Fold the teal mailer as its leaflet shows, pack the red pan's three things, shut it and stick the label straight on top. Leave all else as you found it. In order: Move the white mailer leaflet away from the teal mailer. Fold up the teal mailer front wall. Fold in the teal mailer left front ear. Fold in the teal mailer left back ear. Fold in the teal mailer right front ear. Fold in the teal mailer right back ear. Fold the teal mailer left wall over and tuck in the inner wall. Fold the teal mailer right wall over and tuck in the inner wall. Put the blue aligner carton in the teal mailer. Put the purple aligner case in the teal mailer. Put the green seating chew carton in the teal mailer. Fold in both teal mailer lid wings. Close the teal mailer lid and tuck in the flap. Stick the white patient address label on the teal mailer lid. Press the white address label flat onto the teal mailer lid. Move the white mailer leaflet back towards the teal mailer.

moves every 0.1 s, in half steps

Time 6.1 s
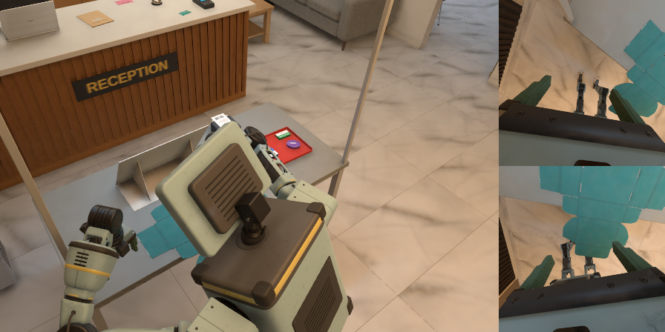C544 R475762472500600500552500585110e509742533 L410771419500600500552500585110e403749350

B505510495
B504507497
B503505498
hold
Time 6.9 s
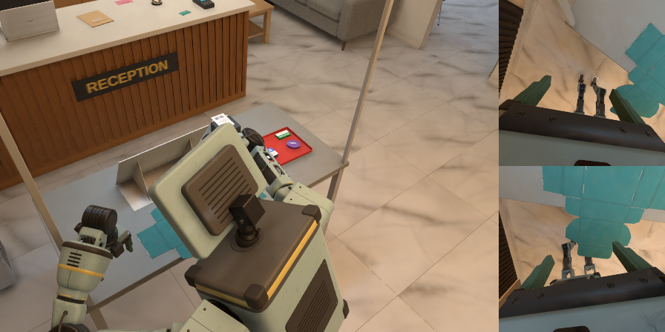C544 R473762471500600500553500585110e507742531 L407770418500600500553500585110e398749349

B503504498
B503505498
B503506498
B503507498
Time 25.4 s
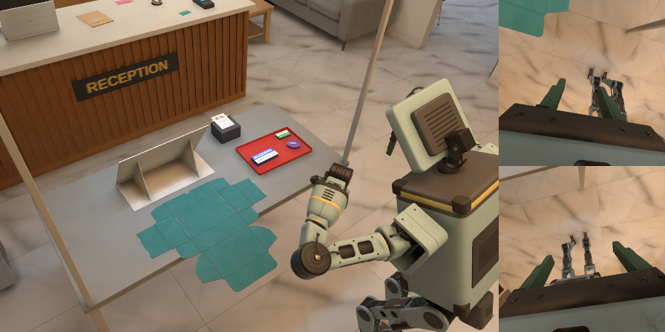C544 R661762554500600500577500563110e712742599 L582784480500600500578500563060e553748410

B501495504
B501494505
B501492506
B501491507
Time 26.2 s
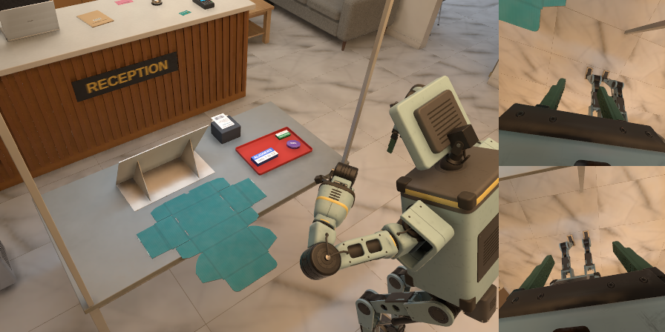C544 R662762558500600500575500567110e712742606 L587783481500600500575500566060e561748411

B502485512
B503484513
B503482514
B503481515
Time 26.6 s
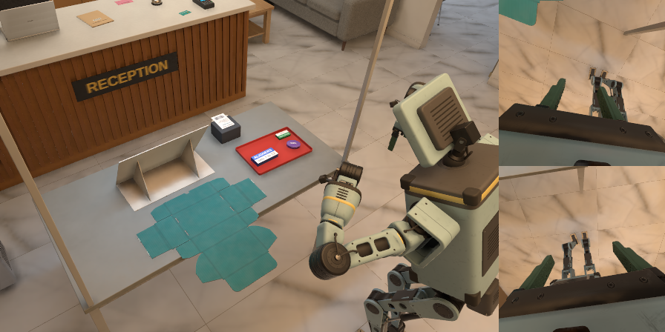C544 R663762562500600500572500569110e711742612 L591783482500600500572500569060e568748411

B503480515
B503479516
B504478517
B504477519
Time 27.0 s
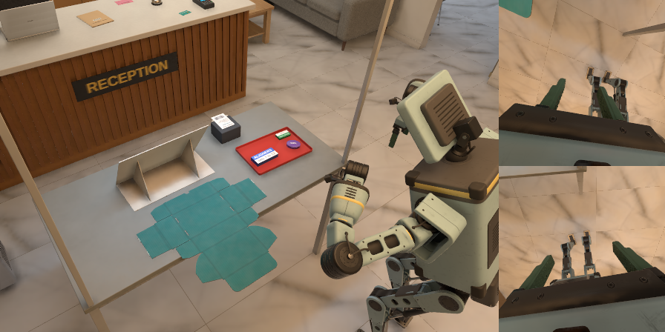C544 R665762568500600500568500573110e710742619 L596783484500600500569500573060e577748412

B504475519
B504474520
B504474521
B505473522
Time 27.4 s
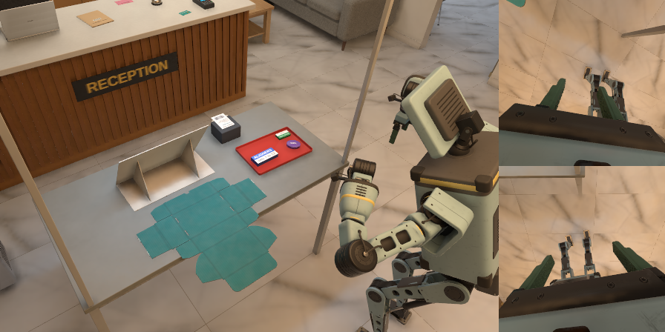C544 R667762575500600500564500577110e708742629 L603783487500600500564500577060e588748414

B505472522
B505471523
B505470523
B505468524
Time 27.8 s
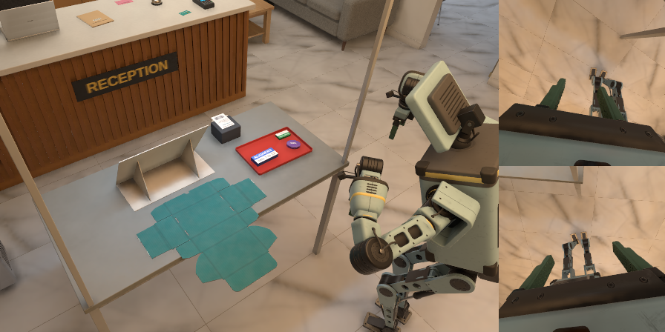C544 R667762582500600500558500581110e706742639 L610783491500600500559500581060e600748416

B505468525
B506467526
B506466526
B506466527
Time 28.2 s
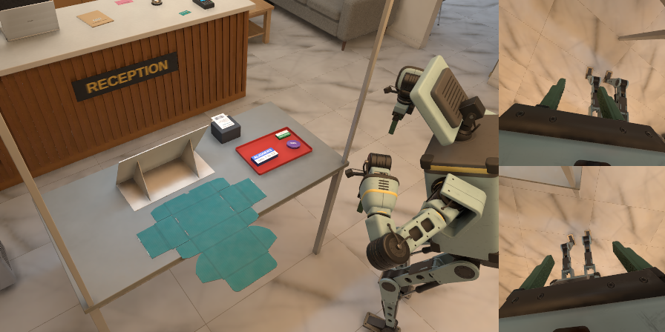C544 R668762591500600500552500585110e702742651 L618783495500600500552500585060e614748421

B506465528
B506464528
B506464528
B506463529
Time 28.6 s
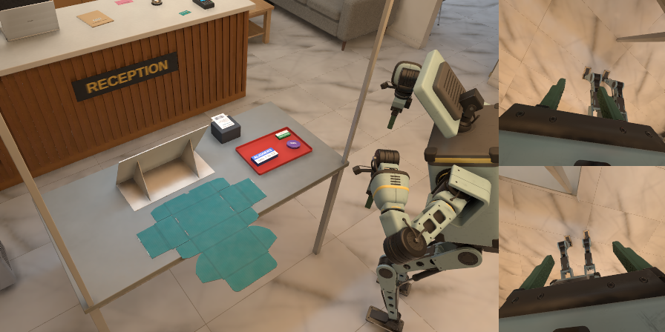C544 R668762601500600500545500590110e696742664 L626783501500600500545500589060e628748426

B507462530
B507462530
B507462530
B507461530
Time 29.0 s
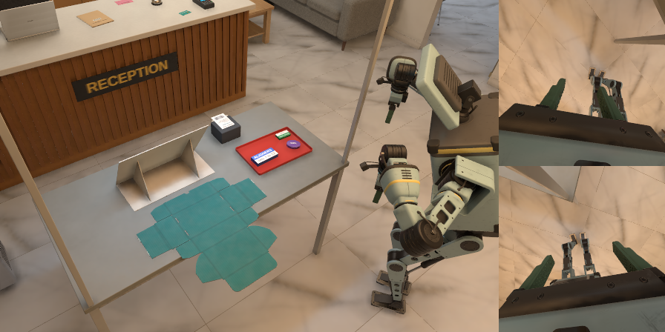C544 R667762611500600500536500593110e689742676 L634783508500600500537500593060e643748434

B507460531
B507460531
B507460531
B507460532
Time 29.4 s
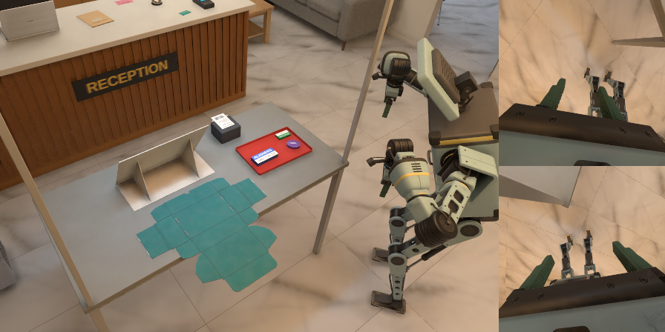C544 R664762622500600500527500596110e681742689 L642783517500600500528500596060e658748443

B507460532
B507459532
B507459532
B507459532
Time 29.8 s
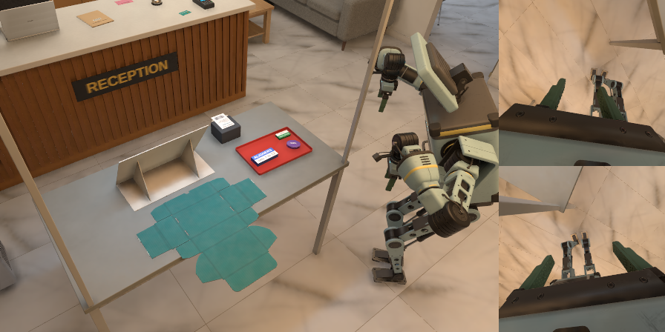C544 R661762633500600500518500598110e671742701 L649783525500600500518500598060e672748454

B507458533
B507458533
B508459532
B508459532
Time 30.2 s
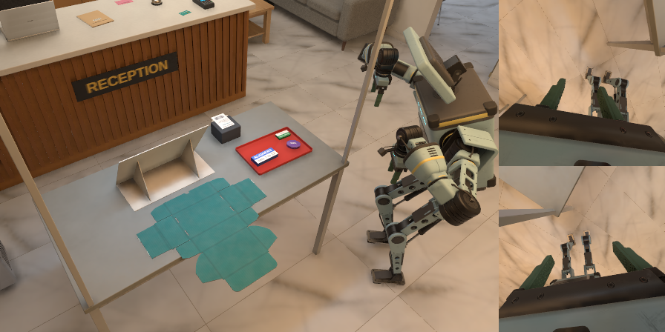C544 R657762643500600500508500600110e660742712 L655783535500600500508500600060e685748466

B507459532
B507459532
B507459532
B507459532
